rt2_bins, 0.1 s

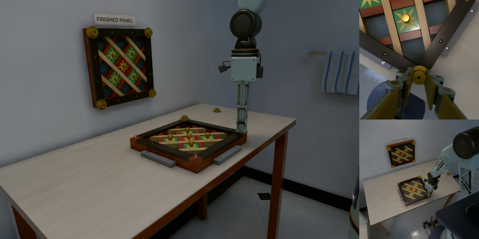R 499 84 69, 0 0 -100, 41 -91 0, 25. Base. Camera 92 876 359, 64 -71 -29, -75 -66 -3

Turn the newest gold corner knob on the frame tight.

0 128 128 128 128 128 128 203 128 128 128
